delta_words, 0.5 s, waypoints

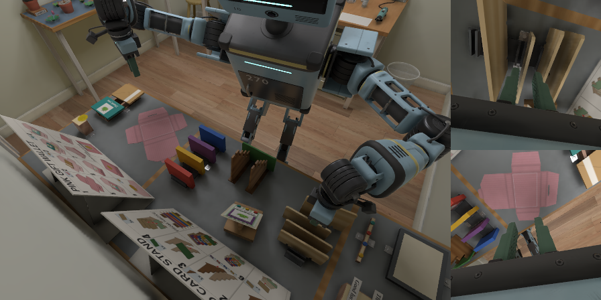R -330 485 730, 0 100 0, -53 0 85, 28. L 238 666 266, 0 100 0, -57 0 -82, 22. Base. Camera 785, -2 79 61, 100 3 0

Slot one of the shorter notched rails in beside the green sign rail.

R right 0 L down 42 tipaway 0 B500500500
